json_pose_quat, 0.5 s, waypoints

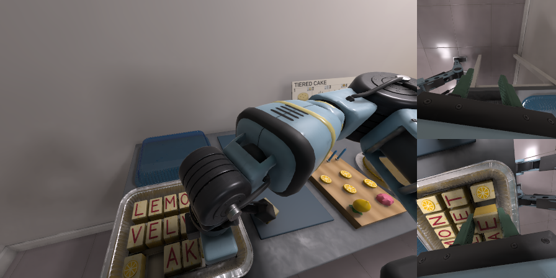R 321 -40 95, 0 0 -100, -100 -5 0, 44. L 354 382 159, 1 -1 -100, 98 -19 1, 50. Base. Head -10 38. Camera 220 -16 453, 77 -14 -62, -18 -98 0
{"right": {"position": [0.321, -0.040, 0.095], "rotation": [0.000, 0.725, -0.689, 0.002], "gripper": 0.044}, "left": {"position": [0.354, 0.382, 0.159], "rotation": [0.004, 0.772, 0.635, 0.001], "gripper": 0.050}, "base": [0.000, 0.000, 0.000], "head": [-0.182, 0.669]}

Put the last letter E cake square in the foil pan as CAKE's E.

{"right": {"position": [0.321, -0.041, 0.056], "rotation": [-0.001, 0.723, -0.691, 0.000], "gripper": 0.043}}
